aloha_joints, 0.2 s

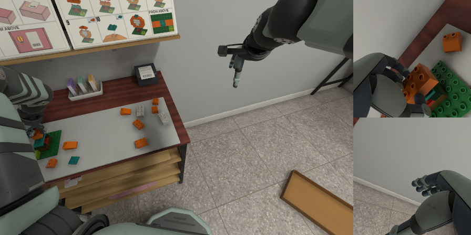R joints 153 14 41 96 46 -22 -11, 549 -117 1104, 0 0 -100, 100 0 0, 81, tips 13 -10 103, 18 89 104, 3 90 105, -11 90 102. L joints 132 31 -23 89 41 -20 58, 362 617 868, 0 2 -100, 44 -90 -1, 16, tips 14 -19 90, 14 -59 91, 5 -38 52, -8 -36 47. Torso joints 673. Base. Camera 127 10 1399, 60 8 -79, 14 -99 0
[2.304, 0.538, -0.405, 1.558, 0.717, -0.355, 1.015, 0.20, 0.014, -0.019, 0.090, 0.014, -0.059, 0.091, 0.005, -0.038, 0.052, -0.008, -0.036, 0.047, 2.679, 0.244, 0.723, 1.669, 0.811, -0.380, -0.193, 1.00, 0.013, -0.010, 0.103, 0.018, 0.089, 0.104, 0.003, 0.090, 0.105, -0.011, 0.090, 0.102, 0.673, 0.000, 0.000, 0.000]

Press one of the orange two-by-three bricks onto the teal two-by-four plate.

[2.285, 0.548, -0.396, 1.556, 0.707, -0.344, 1.020, 0.02, 0.015, -0.031, 0.086, 0.016, -0.045, 0.086, 0.005, -0.038, 0.052, -0.008, -0.036, 0.047, 2.676, 0.239, 0.723, 1.662, 0.811, -0.383, -0.193, 1.00, 0.013, -0.010, 0.103, 0.018, 0.089, 0.104, 0.003, 0.090, 0.105, -0.011, 0.090, 0.102, 0.672, 0.000, 0.000, 0.000]
